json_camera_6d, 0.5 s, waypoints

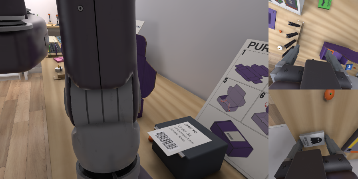R -24 224 236, 3 97 23, 88 -13 45, 79. L -132 -236 740, 4 89 45, 60 34 -72, 94. Base. Camera 318, 6 -91 -40
{"right": {"position": [-0.024, 0.224, 0.236], "rotation": [-0.473, -0.194, 0.860, 0.881, -0.133, 0.454], "gripper": 0.079}, "left": {"position": [-0.132, -0.236, 0.740], "rotation": [0.799, -0.300, 0.521, 0.600, 0.344, -0.722], "gripper": 0.094}, "base": [0.000, 0.000, 0.000]}

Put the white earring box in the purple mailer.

{"right": {"position": [-0.025, 0.225, 0.236], "rotation": [-0.473, -0.194, 0.859, 0.881, -0.133, 0.454], "gripper": 0.073}, "left": {"position": [-0.132, -0.236, 0.740], "rotation": [0.799, -0.300, 0.521, 0.600, 0.343, -0.723], "gripper": 0.094}, "base": [0.000, 0.000, 0.000]}
